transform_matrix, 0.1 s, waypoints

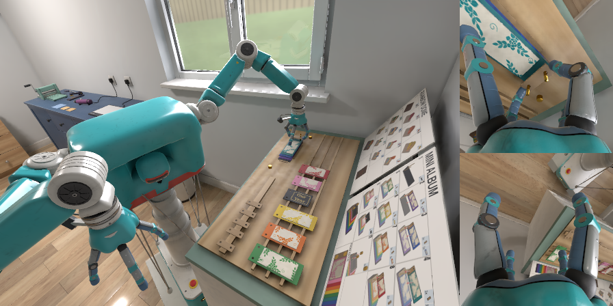R 456 -163 208, -1 -1 -100, 0 100 -1, 126, tips 0 -73 123, 72 0 123, 0 72 123, -72 0 123. L 228 659 46, 0 0 -100, -94 -33 0, 55, tips 0 35 123, 93 0 111, 0 -34 123, -89 0 114. Base. Camera 814 -109 611, -70 44 -56, 60 79 -13
right matrix: -1.000 0.000 -0.006 0.456 0.001 1.000 -0.009 -0.163 0.006 -0.009 -1.000 0.208; gripper: 0.126; thumb: 0.000 -0.073 0.123; index: 0.072 0.000 0.123; middle: 0.000 0.072 0.123; ring: -0.072 0.000 0.123
left matrix: 0.331 -0.944 -0.003 0.228 -0.943 -0.331 0.003 0.659 -0.004 0.002 -1.000 0.046; gripper: 0.055; thumb: 0.000 0.035 0.123; index: 0.093 0.000 0.111; middle: 0.000 -0.034 0.123; ring: -0.089 0.000 0.114
base: 0.000 0.000 0.000

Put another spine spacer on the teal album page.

right matrix: -1.000 0.001 -0.002 0.456 0.001 1.000 -0.001 -0.163 0.002 -0.001 -1.000 0.209
left matrix: 0.328 -0.945 -0.012 0.227 -0.945 -0.328 0.003 0.659 -0.007 0.010 -1.000 0.037; gripper: 0.041; thumb: 0.000 0.032 0.123; index: 0.094 0.000 0.111; middle: 0.000 -0.031 0.123; ring: -0.093 0.000 0.111
base: -0.001 0.000 0.000
